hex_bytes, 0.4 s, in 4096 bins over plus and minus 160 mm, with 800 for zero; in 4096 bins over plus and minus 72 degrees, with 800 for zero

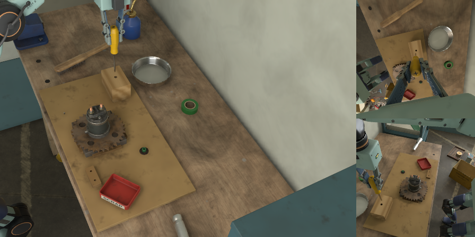R -136 858 1069, 0 100 -3, 86 2 51, 26. Camera 1125, 6 76 65, 100 -8 0

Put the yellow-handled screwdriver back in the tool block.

844833897800801847FFF
